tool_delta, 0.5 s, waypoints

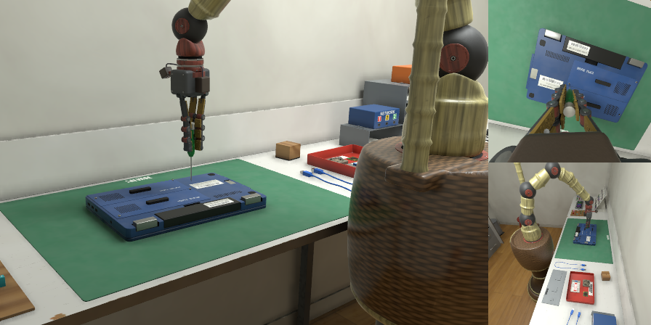R -123 293 1218, 1 100 0, -55 0 -83, 13. Base. Camera 448, 1 27 96, 100 -2 0

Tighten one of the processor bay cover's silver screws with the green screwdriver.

R500498502500500500488 B500500500
